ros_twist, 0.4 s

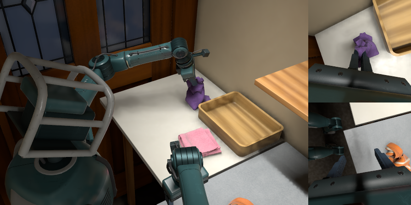R 344 -75 956, 12 24 -96, 96 21 17, 80. L 584 475 932, 41 15 -90, -29 -91 -29, 8. Base. Camera 107 -611 1731, 21 76 -61, 96 -27 0

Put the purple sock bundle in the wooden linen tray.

right_twist: {linear: {x: 0.000, y: 0.000, z: 0.000}, angular: {x: 0.00, y: 0.00, z: 0.00}}
right_gripper: {position: 0.080}
left_twist: {linear: {x: 0.115, y: 0.072, z: -0.073}, angular: {x: 0.07, y: -0.46, z: 0.20}}
left_gripper: {position: 0.006}
cmd_vel: {linear: {x: 0.000, y: 0.000}, angular: {z: 0.000}}
